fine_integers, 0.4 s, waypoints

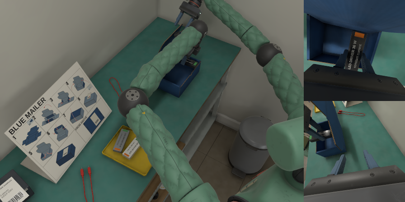R 990 -416 168, -11 73 -68, 97 23 9, 54. L 813 -295 115, 19 7 -98, 31 -95 0, 39. Base. Camera 36 543 1127, 50 -40 -77, -62 -79 1
99026,-41629,16790,-14726,-19490,-7478,5441,81304,-29475,11485,-30488,-4910,-3137,3912,0,0,0

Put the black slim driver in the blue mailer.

99046,-41518,16883,-14732,-19498,-7474,5441,82752,-30808,11071,-30458,-5224,-3197,2933,-7,10,4
